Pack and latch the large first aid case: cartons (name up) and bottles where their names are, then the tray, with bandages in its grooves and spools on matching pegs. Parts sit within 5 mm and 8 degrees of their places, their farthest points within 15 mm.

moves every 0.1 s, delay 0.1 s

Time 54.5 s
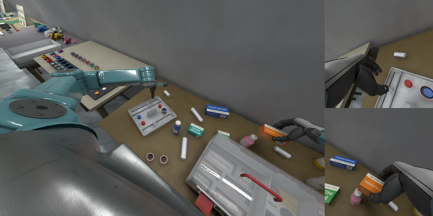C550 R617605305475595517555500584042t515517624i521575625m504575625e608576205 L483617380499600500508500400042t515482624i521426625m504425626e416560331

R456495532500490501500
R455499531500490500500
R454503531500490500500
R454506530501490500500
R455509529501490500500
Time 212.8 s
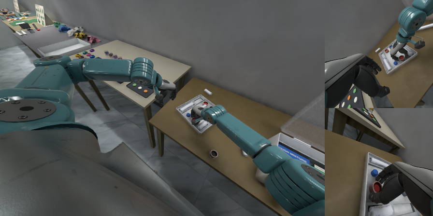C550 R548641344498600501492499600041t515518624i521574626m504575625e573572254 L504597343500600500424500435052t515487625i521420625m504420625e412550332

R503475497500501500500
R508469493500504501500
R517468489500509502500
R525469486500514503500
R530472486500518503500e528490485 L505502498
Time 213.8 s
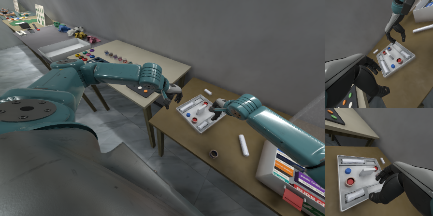C550 R568615335492600504533499595041t515518624i521575626m504575625e594564243 L513600340500600500424500435052t515487625i521420625m504420625e422555336

R531485493501520503500 L542518474
R531486493501520503500 L541518471e550522500
R530488493502519502500 L539518468e549520496
R530488492502519502500 L538517467e548520492
R529489491502519502500 L536518465e546520488
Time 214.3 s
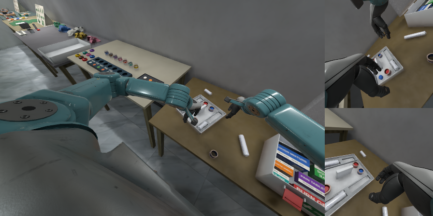C550 R584607332489599510564499577041t515518624i521575626m504575625e599562239 L535610326500600500424500435052t515487625i521420625m504420625e447568337

R530490490502520502500 L534518464e544519485
R530492489502520502500 L533519464e541518481
R530493487502519502500 L531522463e539518478
R529494485502519501500 L530524464e536517476
R528496482503519501500 L528525466e532515475
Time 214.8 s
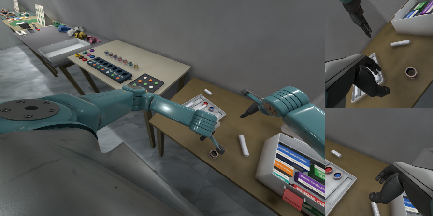C550 R599603327490598517585500552041t515518624i521575626m504575625e603561234 L551620309500600500424500435052t515487625i521420625m504420625e471578328

R527497479503519501500 L523523472500499499500e525512477
R525500475503520501500 L516520480
R523502473503520501500 L510514488
R521505470502519500500e508504482 L505507494
R518507466502519500500e508504480 L502503498
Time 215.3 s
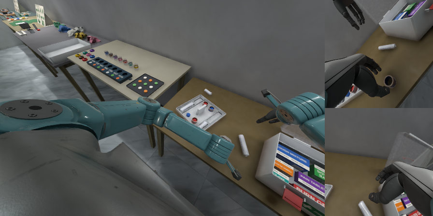C550 R613601316495597526598500519041t515518624i521575626m504575625e607563227 L563632294500600500425500434052t515487625i521420625m504420625e483584317

R514510463503519500500e507508477 L501501499
R510511465503517500500e506509478
R506512469502514500500
R503509478501510500500
R501504490
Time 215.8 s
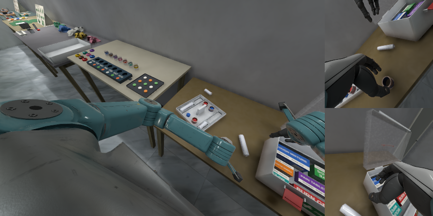C550 R621606297505595531599500483041t515518624i521575626m504575625e610566215 L564633293500600500425500434052t515487625i521420625m504420625e483585317

hold
hold
L499510500
L499520500500501501500
L499524500
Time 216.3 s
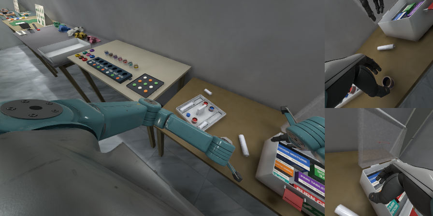C550 R622607294506595531598500479041t515518624i521575626m504575625e611567214 L564633293500600500425500434052t515487625i521420625m504420625e483585316

L500519500
L500511500
L500504500
hold
hold
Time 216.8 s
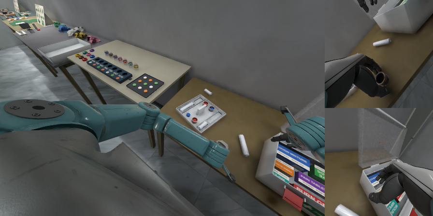C550 R622607294506595531598500479041t515518624i521575626m504575625e611567214 L564642293499600500424500435052t515487625i521420625m504420625e482588314

Rt500501500 Lt500495500i500503500m500502500
Lt500493500i500505500m500505500
Li500505500
Lt500495500i500505500m500505500
Lt500496500i500505500m500505500
Lt500496500i500505500m500504500
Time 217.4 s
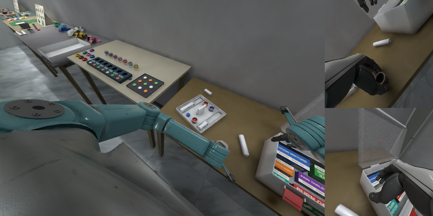C550 R622607294506595531598500479040t516519624i521575626m504575625e611567214 L564642293499600500424500435041t515480625i521425625m504424625e482588314

Lt500496500i500505500m500504500
Lt500495500i500505500m500504500
Lt500501500i499500500m500504500
Lt500498499i500501499m500499500
Lt500493499i500504499m500500499
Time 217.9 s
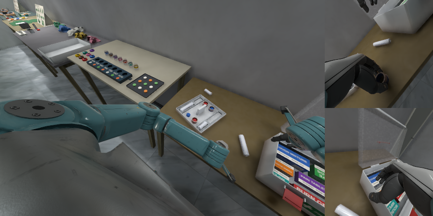C550 R622607294506595531598500479040t516519624i521575626m504575625e611567214 L564642293499600500424500435032t515477625i521430626m504430625e482588314

Lt501489498i500507499m500501499
R500499500 L500499500t501489498m500503499
R495493504 L499492501
R490488510 L496485504
R485494516 L489481511500497499500e491492513
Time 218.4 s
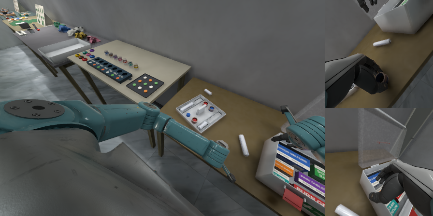C550 R621606295506595531598500479040t516519624i521575626m504575625e610567215 L564641293499600500424500435030t515475624i521430626m504430625e482588315

R482507520 L482479518500494498500i499508498e484492517
R481524519499500500500 L477477529500491497500e476492519
R481537516 L475477538500488497500t501489497m500503499e472492520
R483544510 L476479544501486496500e471491519
R487546504 L478483547501486496500e472491516
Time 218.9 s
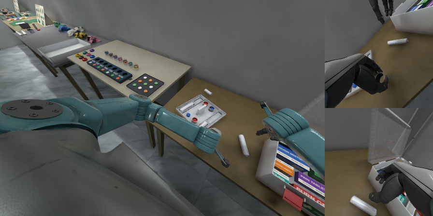C550 R613611303506595530598500479040t516519624i521575626m504575625e604571225 L556631303503600500431502427030t515475624i521431625m504430625e472584323

R492541501 L481488550501485496500e474491513
R496532500 L483494551502485496500e476492510
R498519500500500500500 L485500552502486497500e479493508
R500509499 L487505552502487497500e482495506
L489511551502489497500e485497504
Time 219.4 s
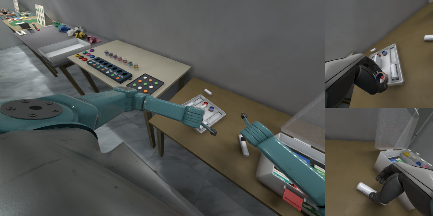C550 R608631305506595530598500480040t516519624i521575626m504575625e599578226 L545624329510599504453509412030t515475624i521430625m504430625e458579330

L490515546502492498500e488498502
L492516535501496499500
L495514523501498499500
L497510512
R500500500 L499504506
